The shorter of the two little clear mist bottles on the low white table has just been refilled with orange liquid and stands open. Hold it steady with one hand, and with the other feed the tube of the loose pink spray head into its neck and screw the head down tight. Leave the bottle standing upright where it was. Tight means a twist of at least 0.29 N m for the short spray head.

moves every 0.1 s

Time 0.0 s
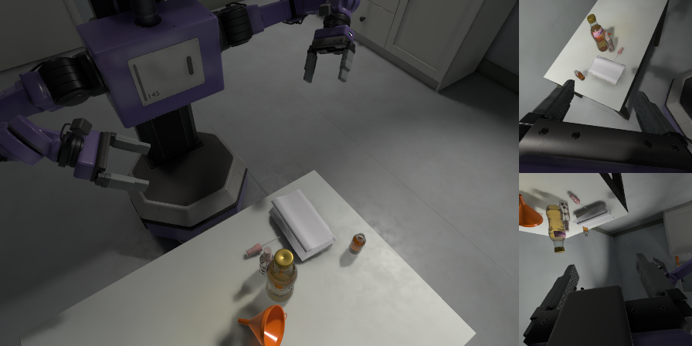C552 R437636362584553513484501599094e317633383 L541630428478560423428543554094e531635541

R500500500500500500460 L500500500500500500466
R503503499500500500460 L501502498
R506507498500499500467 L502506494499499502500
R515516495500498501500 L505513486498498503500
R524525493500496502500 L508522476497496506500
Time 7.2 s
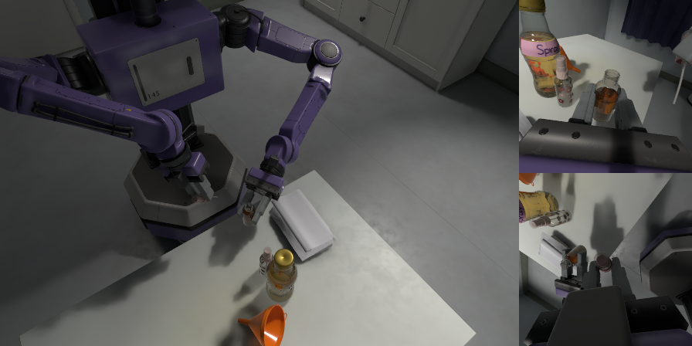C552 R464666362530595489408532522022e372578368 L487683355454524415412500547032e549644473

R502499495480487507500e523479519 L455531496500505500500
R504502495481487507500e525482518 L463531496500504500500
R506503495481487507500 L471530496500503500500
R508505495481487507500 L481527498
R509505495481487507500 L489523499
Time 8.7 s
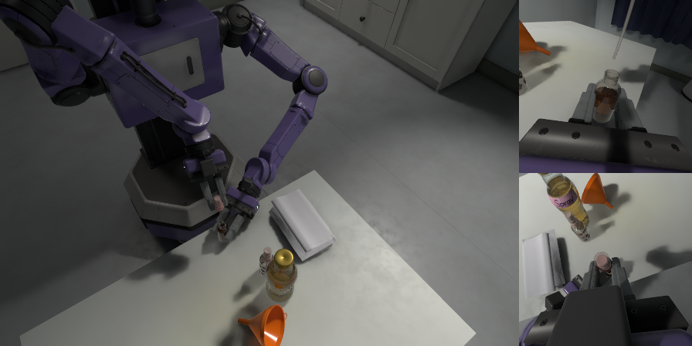C552 R473670357526575438408500462022e404566390 L471701353449524417415500553032e539662468

R500500499499500500500
R500500500
hold
hold
R500502501
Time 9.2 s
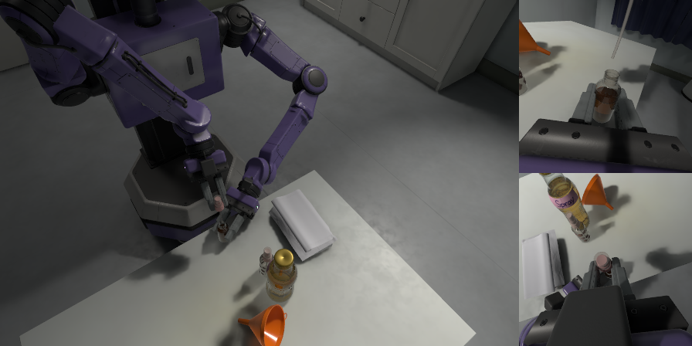C552 R473670357526574438408500462022e404566391 L471701353449524417415500553032e539662468

R500505502
R499510503
R499514503500500501500
R499518502499500500500
R500521501497500499500
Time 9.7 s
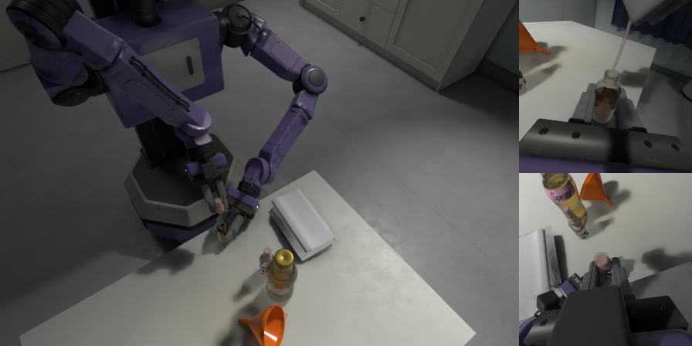C552 R473675358525574437408499462022e407567390 L471701353449524417415500553032e540662468

R500525500495500498500
R500527500492500497500
R500528500491500496500e531520503
R500526500490499496500e529523499
R500522501491499496500e523522495
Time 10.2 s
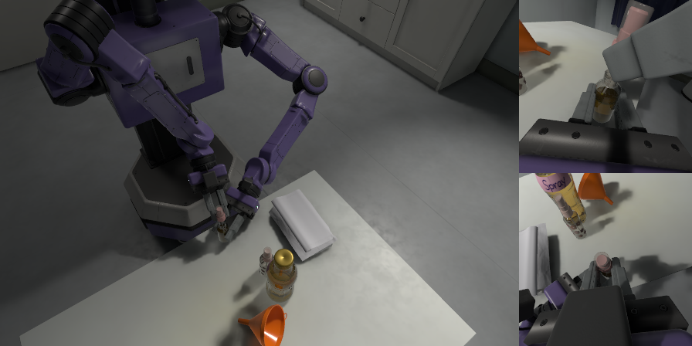C552 R473686358528565430408499462022e418574391 L471701353449524417415500553032e540662468

R500516501492499497500e518520494
R500511501e511515493
R500508500497500499500e505511491
R501506498e500508489
R501504496e497507488
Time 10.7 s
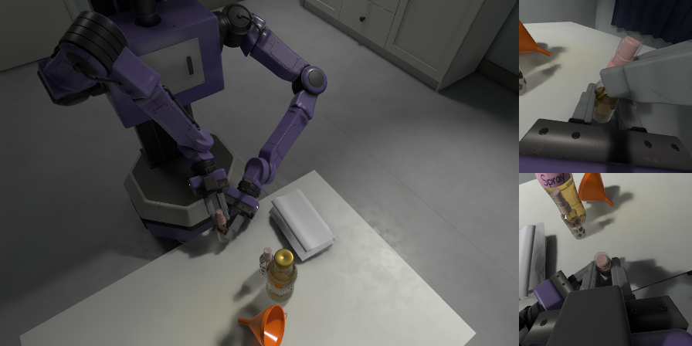C552 R473690358530560426408499462022e423580388 L471701353449524417415500552032e539662468

R500502494501500500500
R500502494502500500500
R502502495503500501500
R505502498505500502500
R503503498507500503500
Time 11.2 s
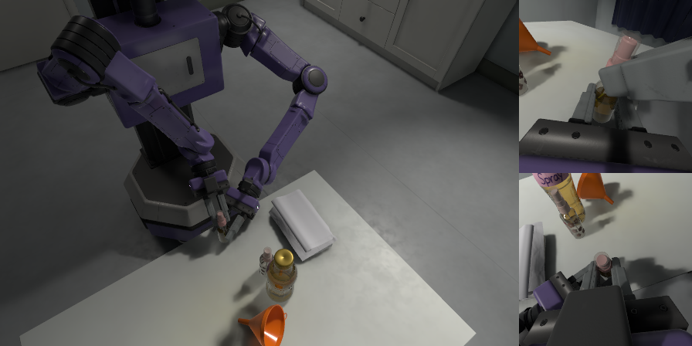C552 R473690357529563428407499462022e421581385 L471701353449524417415500552032e540661467

R500503498510500504500
R499503499511499505500
R500504500512500505500
R500505501509500503500
R500506502506500502500
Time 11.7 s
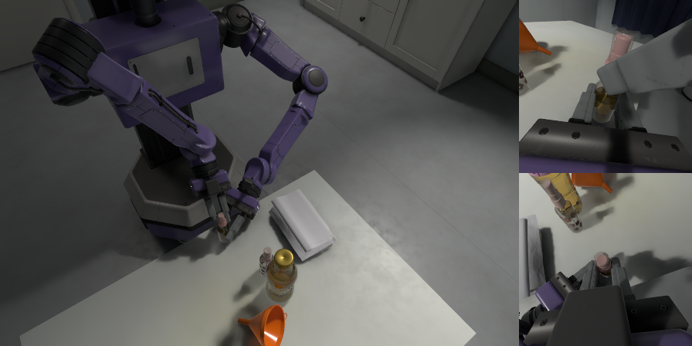C552 R473690357525573436407499462022e415580380 L471701353449524417415500552032e540661467

R499507502
R499508502
hold
hold
R500506502498499499500
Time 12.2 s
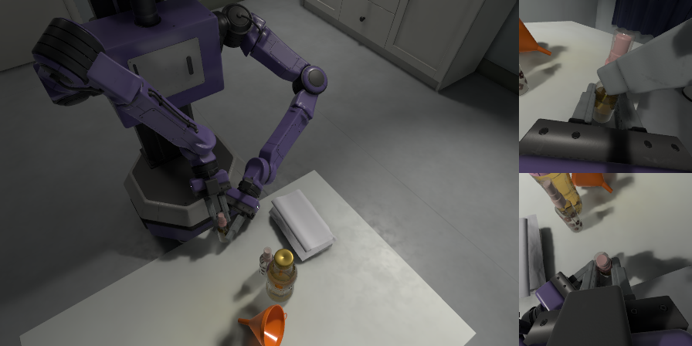C552 R473690357526572436407499462022e415580380 L471701353449524417415500552032e539662467

R500503502494499497500
R500501503490499495500
R500499503489500495500
R500500502492500496500
R500501501
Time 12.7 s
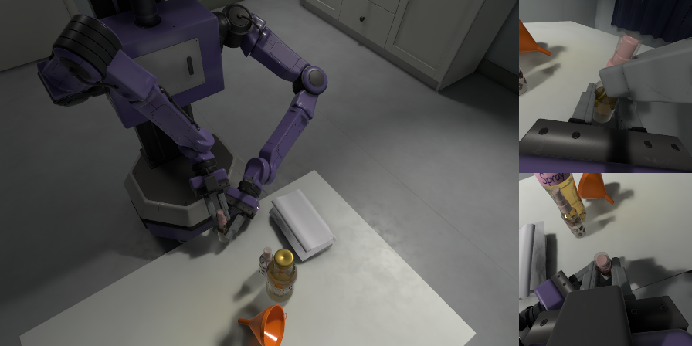C552 R473690358530562427408499462022e421581386 L471701353449524417415500553032e540662468

R501503498
R502503496
R504503496501500500500
R505503496502500501500
R502503495504500501500
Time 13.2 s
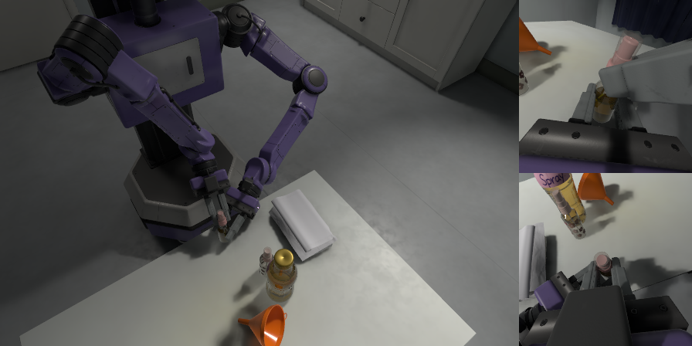C552 R473690357529562427407499462022e422581386 L472701353449524417415500552032e540661467

R499503495505499502500
R500504496508499503500
R502504497510499504500
R502504499512500505500
R500504500512500504500
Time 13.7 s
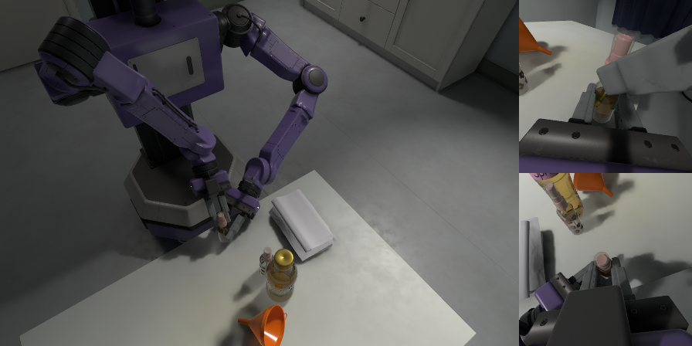C552 R473690357526571434407499462022e417580382 L472701353449524417415500552032e540661467

R500505501509499503500
R500507502
R500508502
hold
R500509502
